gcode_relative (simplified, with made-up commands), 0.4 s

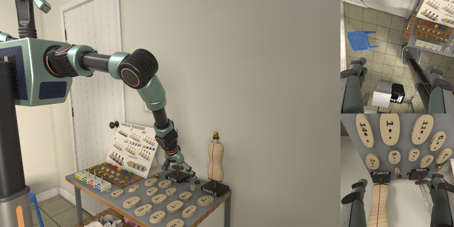R 372 -537 156, 54 3 -84, 7 99 8, 126, tips 0 -75 146, 12 74 147, -12 74 147. L 314 326 528, 0 0 -100, 0 -100 0, 126, tips 0 75 145, 12 -74 147, -12 -74 147. Base. Camera -498 -995 591, 85 50 -16, 50 -87 -2

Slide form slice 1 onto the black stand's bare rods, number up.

T1 G91 G1 X-37.8 Y1.3 Z-25.5 A-0.5 B3.5 C-2.9 S126.1
T2 G91 G1 X-0.4 Y0.1 Z0.0
